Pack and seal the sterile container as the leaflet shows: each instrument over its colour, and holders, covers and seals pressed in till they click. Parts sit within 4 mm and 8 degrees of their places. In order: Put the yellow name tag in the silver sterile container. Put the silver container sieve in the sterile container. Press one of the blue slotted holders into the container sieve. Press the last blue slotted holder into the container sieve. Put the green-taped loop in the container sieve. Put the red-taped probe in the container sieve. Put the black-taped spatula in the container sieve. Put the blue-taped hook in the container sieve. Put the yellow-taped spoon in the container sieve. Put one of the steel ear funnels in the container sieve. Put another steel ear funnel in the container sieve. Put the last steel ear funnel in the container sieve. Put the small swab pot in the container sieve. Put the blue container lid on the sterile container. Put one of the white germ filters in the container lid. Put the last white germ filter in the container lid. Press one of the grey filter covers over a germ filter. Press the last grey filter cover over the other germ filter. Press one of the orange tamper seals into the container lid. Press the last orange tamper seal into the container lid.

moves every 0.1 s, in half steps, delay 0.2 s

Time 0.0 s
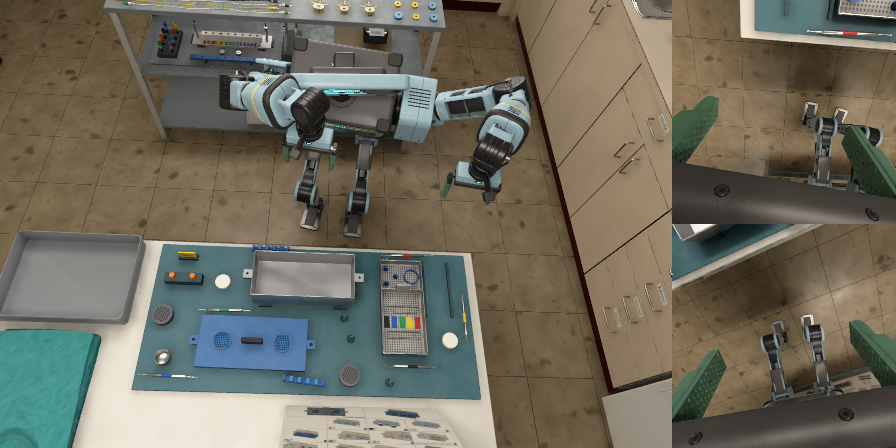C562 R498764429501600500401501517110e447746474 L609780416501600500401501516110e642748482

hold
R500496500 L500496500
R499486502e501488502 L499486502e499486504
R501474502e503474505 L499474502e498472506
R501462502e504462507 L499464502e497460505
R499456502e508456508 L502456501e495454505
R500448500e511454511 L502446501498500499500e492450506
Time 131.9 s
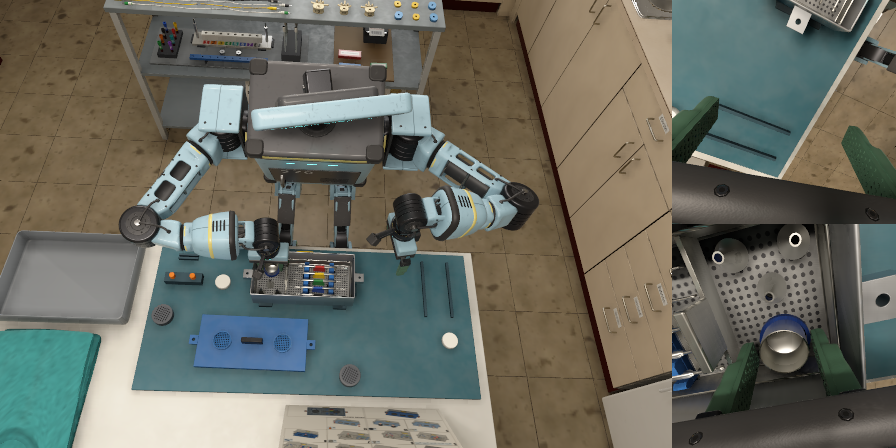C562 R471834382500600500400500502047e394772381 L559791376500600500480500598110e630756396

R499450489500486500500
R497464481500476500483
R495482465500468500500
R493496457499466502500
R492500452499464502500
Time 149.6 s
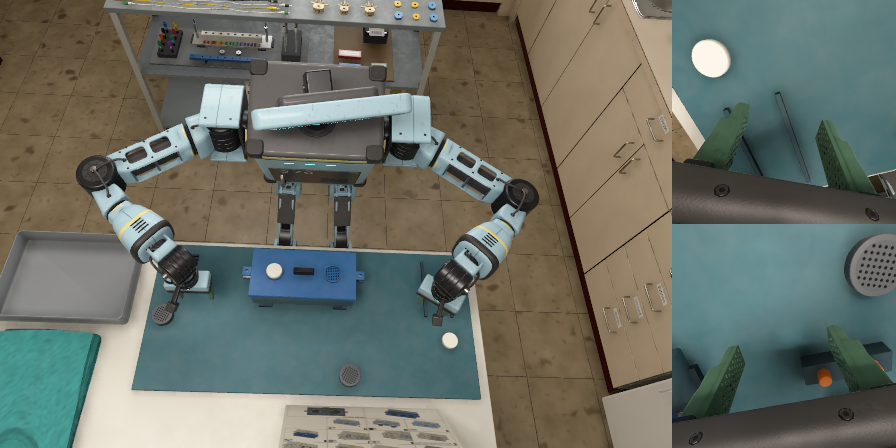C562 R418824354500600500400500501074e367761409 L588816345500600501412499548060e636765405

R410522466 L543538454500462500500e491506487
R427518472 L543536454500462500500
R453512481 L540534457498466499500
R479504492 L537532460498468499500
L529522470500476500500
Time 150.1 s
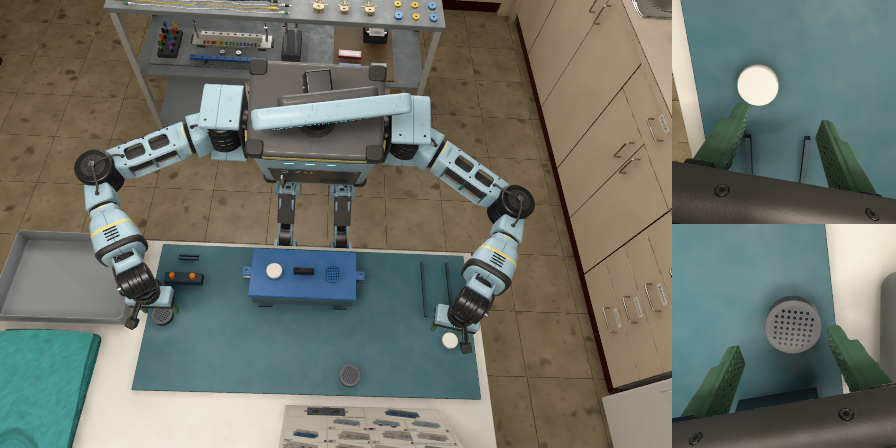C562 R395830345500600500400500501074e364762414 L600826333500600500401500515060e634768402

L514510487
R500500500
hold
hold
L502522507
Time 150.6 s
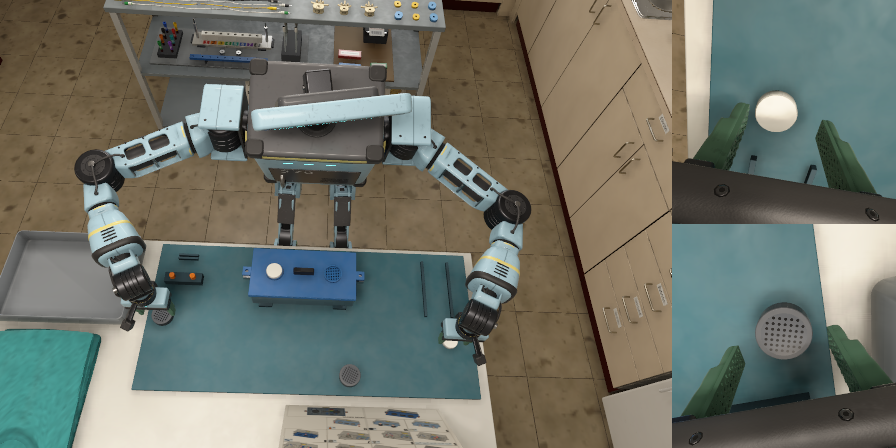C562 R394830345500600499400500501074e364762415 L605830328499600500400499501060e632770400

L507542514
L506550516
L503544511
L503528505
L502508501
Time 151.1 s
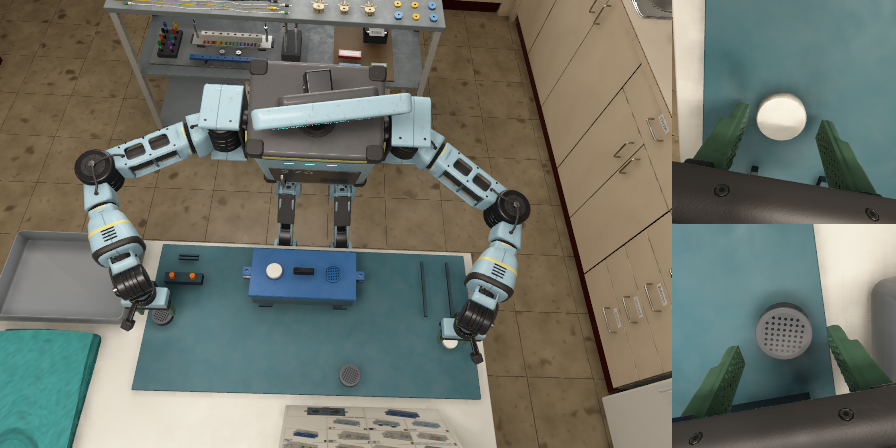C562 R394830345500600499400500501074e364762415 L606838331500600500400500502060e632772402

hold
L500498500500500500481
L500500500
hold
L500500500500500500496
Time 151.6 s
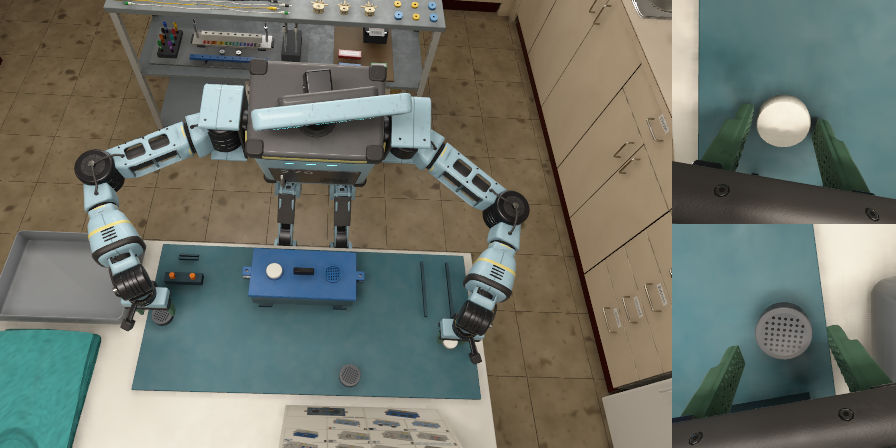C562 R394830345500600499400500501074e364762415 L606841331500600500400500502053e632774402

L498498499
L495482503
L488464505
L467464516e506482502
L441472526
L420472535
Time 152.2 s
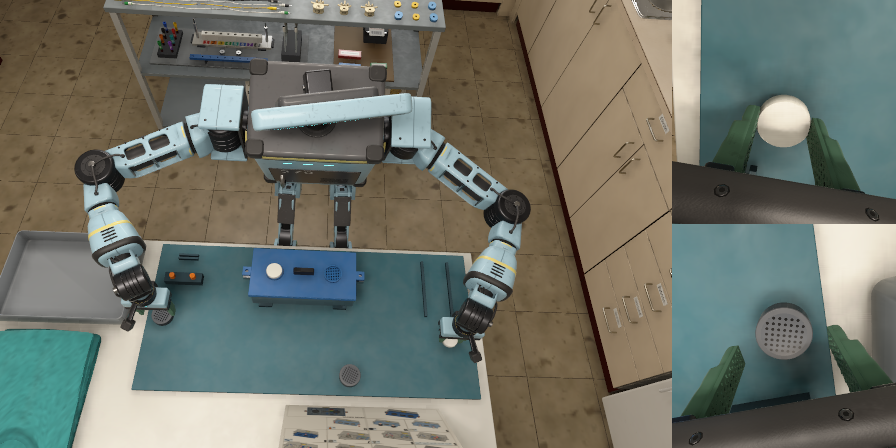C562 R394830345500600499400500501074e364762415 L606838331500600500400500502043e633772402

L409468540
L406468541
L406468541
L406470541
L406470541e470494463
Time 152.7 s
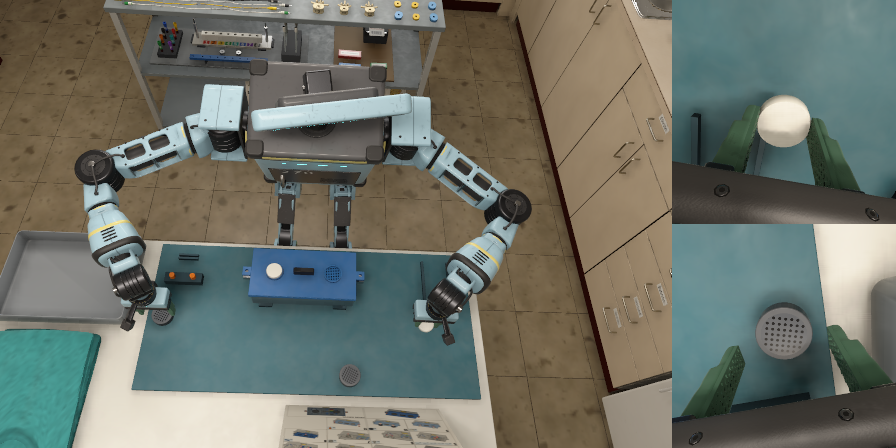C562 R394830345500600499400500501074e364762415 L587829339500600499400500502043e632771400

L407470540
L406470541
L408472542502500501500
L406472541
L406480541
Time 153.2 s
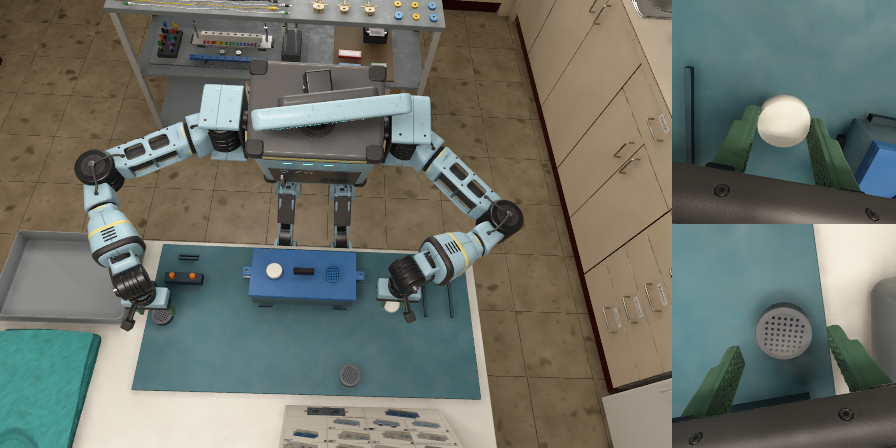C562 R394830345500600499400500501074e364762415 L561821350500600499400500501043e624770391

L402490542e431500449
L402494540
L404496541
L418498536
L439498527
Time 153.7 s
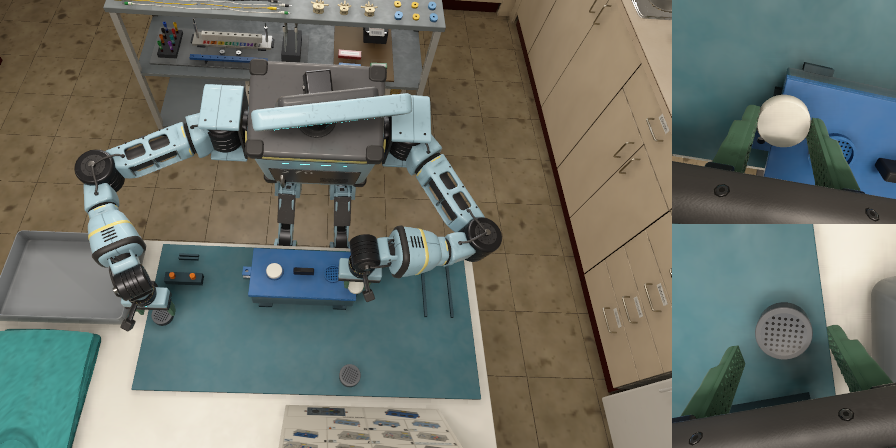C562 R394830345500600499400500501074e364762415 L535816361500600500400500501043e606771377

L467498514
hold
L500500500
hold
L499502502
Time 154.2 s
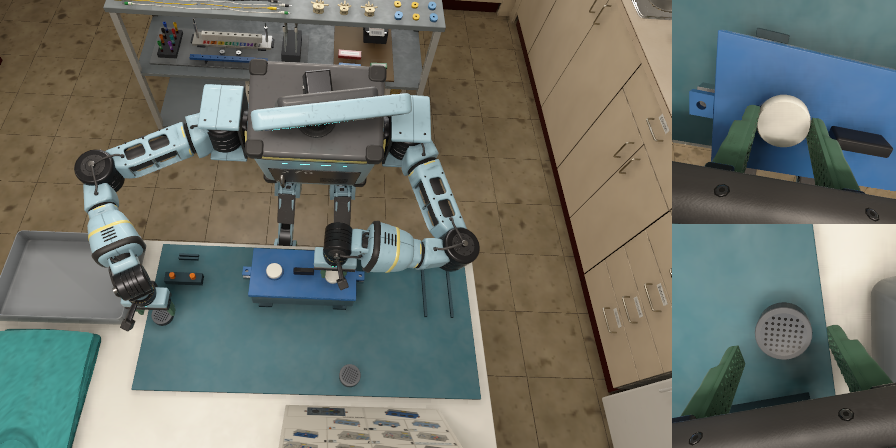C562 R394830345500600499400500501074e364762415 L518815368500600500400500501043e594772371

L500506508492500500500
L502510515482500499500
L502512517477498500500
L502512515479498501500
L500514508
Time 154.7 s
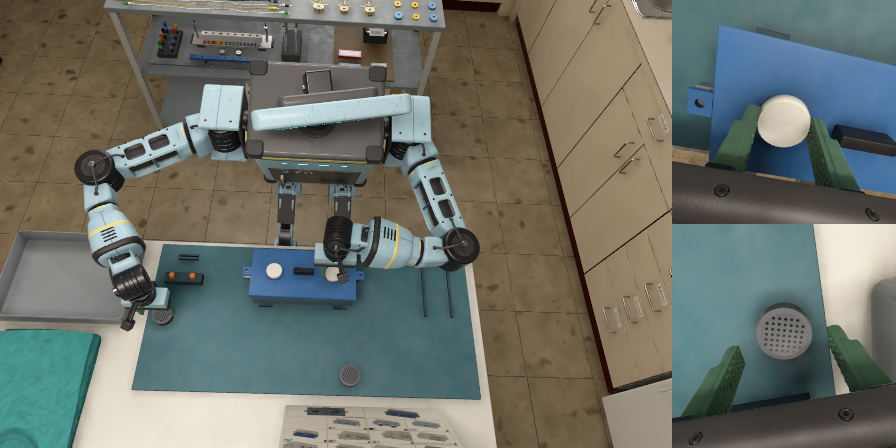C562 R394830345500600499400500501074e364762415 L518816369500600493400500501043e594773372

L501514504
L501510504500500500500
L500506508502500501500
L499504504510500501500
L498506499521500499500
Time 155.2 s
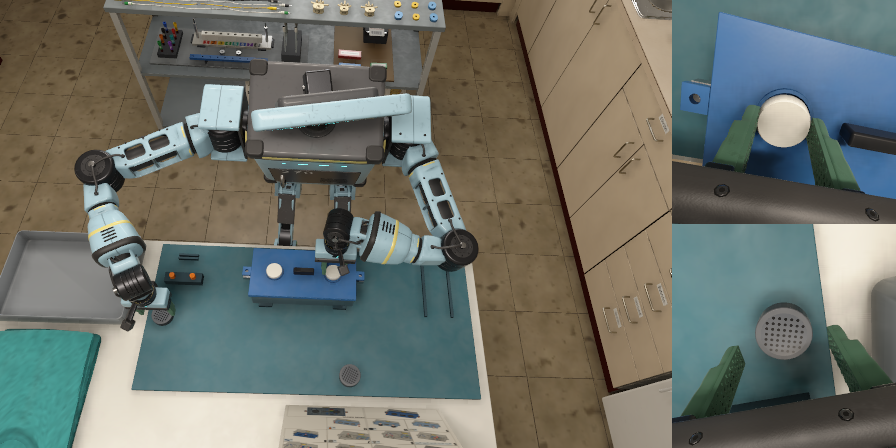C562 R394830345500600499400500501074e364762415 L518820372500599484400500501043e594775372

L499506496523500500500
L501506496516500500500
hold
hold
hold
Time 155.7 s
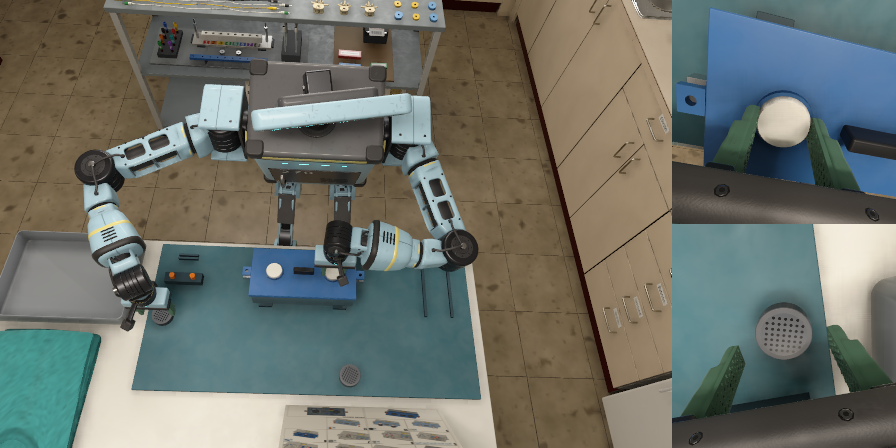C562 R394830345500600499400500501074e364762415 L518821372499600499400499501043e594776373

L501502498500500500511
hold
hold
hold
L500488500e499484496
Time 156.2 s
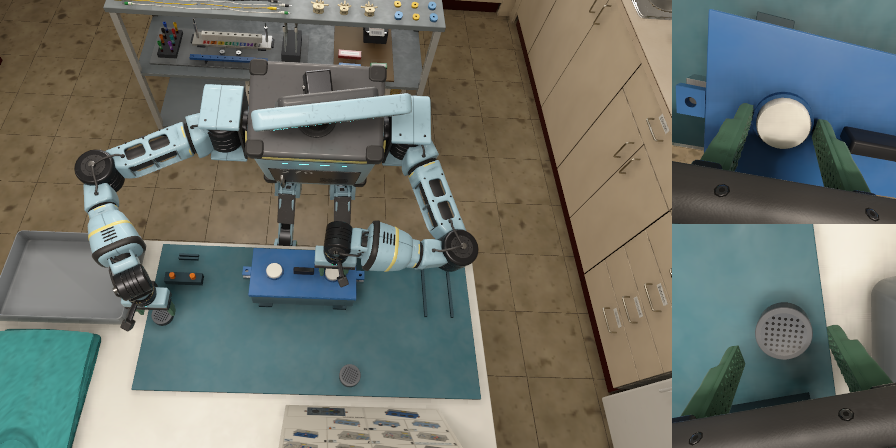C562 R394830345500600499400500501074e364762415 L518821372499600499400499501054e595776373

Re501492496 L501464496501500498500
L503456480501500498520
L507470458
L513490435
L515506413
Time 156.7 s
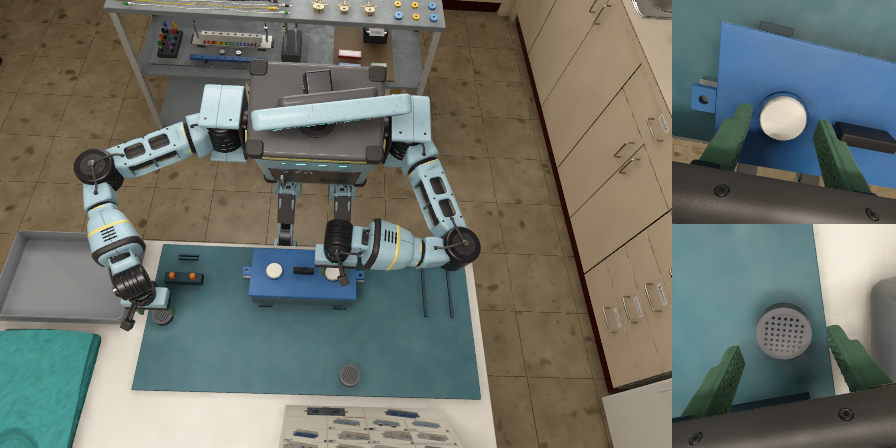C562 R394830345500600499400500501074e364761414 L518815370500600499400500501055e594772371

L516518401
L516522399
L517524397
L517528397e481496493
L516530399
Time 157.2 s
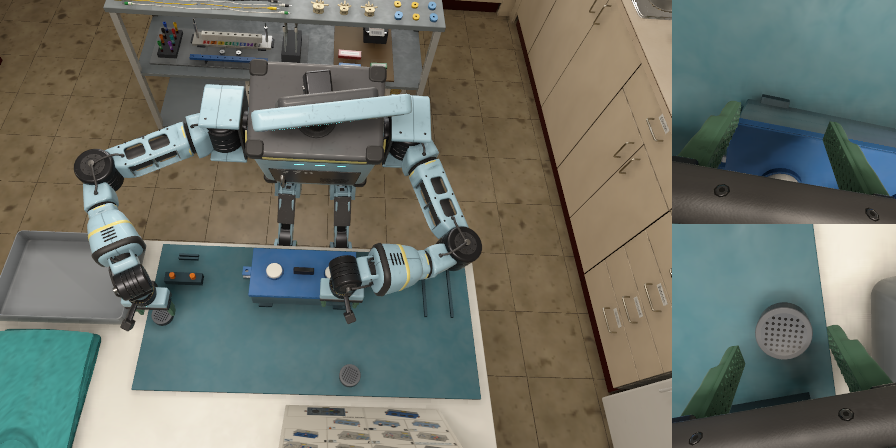C562 R394830345500600499400500501074e364761414 L523817344500600500400500501074e595771372

L517530397498502501500
L517534397
L517532397
L514528407
L512524423
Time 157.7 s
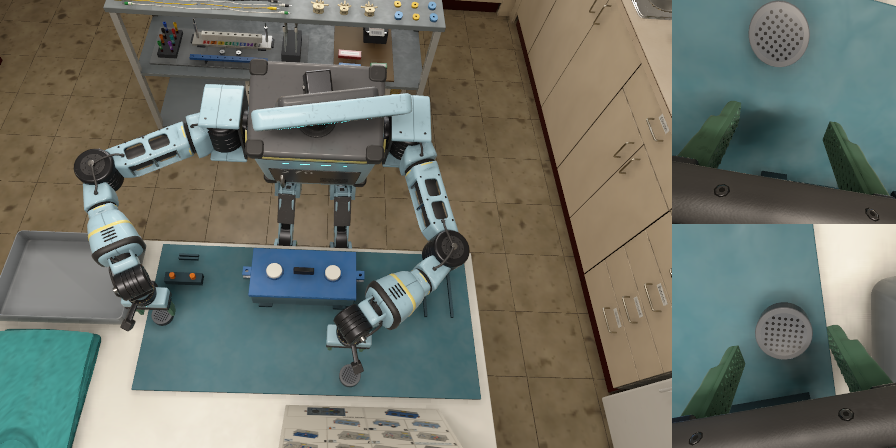C562 R394830345500600499400500501074e364761414 L529826317500600501400500501074e587772369

L507516448
L502506476
hold
hold
L500502500
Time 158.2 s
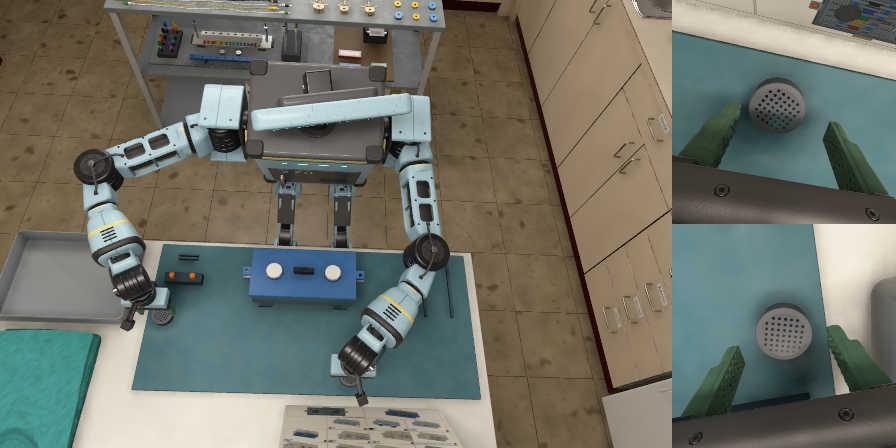C562 R394830345500600499400500501074e364761414 L531830303500600501400500501074e574772367

hold
hold
L498500499
hold
hold
hold
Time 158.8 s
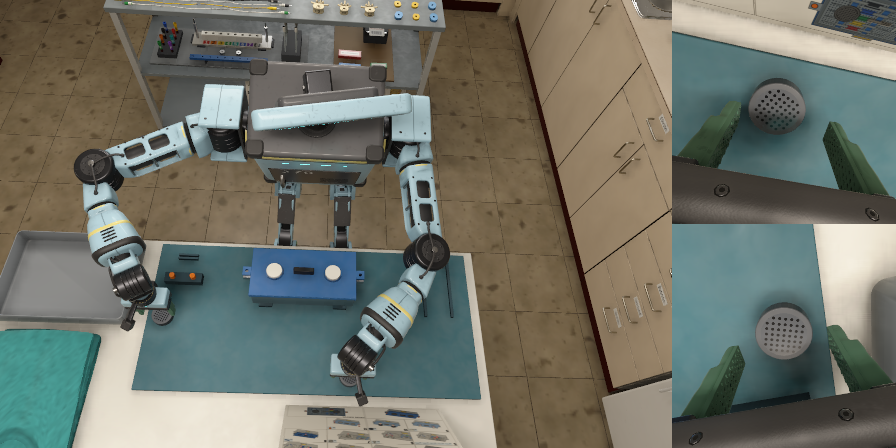C562 R394830345500600499400500501074e364761414 L531830303500600500400500502074e574772367

L503518503
L509536506
L511544507e509516504
L507542506
L503534503
